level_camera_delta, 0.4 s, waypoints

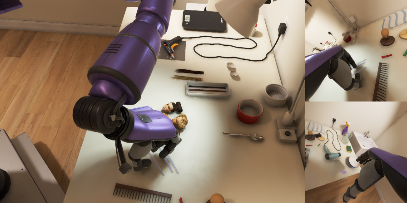R -304 603 220, 0 100 0, 63 0 -78, 168, tips 26 -18 216, 37 182 218, 7 183 219, -22 184 213, -49 181 180. L 10 836 521, -1 100 0, -84 0 -55, 13, tips 29 -54 196, 29 -112 198, 11 -76 130, -17 -70 116, -37 -68 104. Camera 1614, 0 73 68, 100 0 0

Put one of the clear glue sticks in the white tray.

L506504498500498499492t500495500i500508500m500500500r500500500l500500500
